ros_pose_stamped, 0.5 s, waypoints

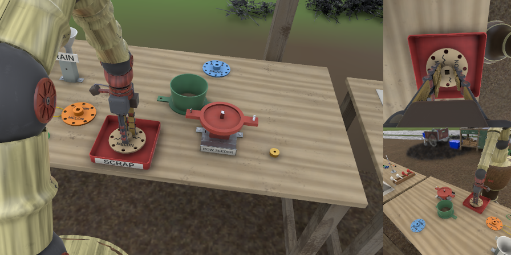R 615 -21 49, -2 -1 -100, -99 11 2, 32. Camera -123 -202 829, 71 -3 -71, 2 -100 5
pose: {position: {x: 0.6147, y: -0.0209, z: 0.0490}, orientation: {x: 0.668, y: -0.744, z: -0.003, w: 0.010}}
gripper: {position: 0.0320}

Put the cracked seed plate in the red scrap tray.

pose: {position: {x: 0.6133, y: -0.0213, z: 0.0352}, orientation: {x: 0.668, y: -0.744, z: -0.002, w: 0.009}}
gripper: {position: 0.0482}
